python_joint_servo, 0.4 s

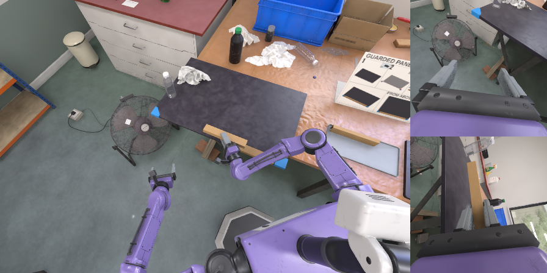R joints 83 11 66 100 -40 108 -5, 577 34 924, 99 1 -11, 11 -11 99, 25. L joints 78 98 81 126 26 28 47, 518 377 905, 82 -13 -56, -16 -99 0, 94. Torso joints 718. Base. Camera 178 235 1823, 43 -11 -90, -32 -95 -4
right.servo_j([1.450, 0.191, 1.153, 1.742, -0.698, 1.893, -0.081])
right.gripper.move(0.025)
left.servo_j([1.361, 1.709, 1.408, 2.200, 0.456, 0.489, 0.822])
left.gripper.move(0.094)
torso.move(0.718)
base.move(0.000, 0.000, 0.000)

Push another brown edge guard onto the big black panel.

right.servo_j([1.303, -0.115, 1.114, 1.277, -0.753, 1.790, -0.078])
right.gripper.move(0.000)
left.servo_j([1.361, 1.707, 1.404, 2.199, 0.446, 0.488, 0.831])
torso.move(0.719)
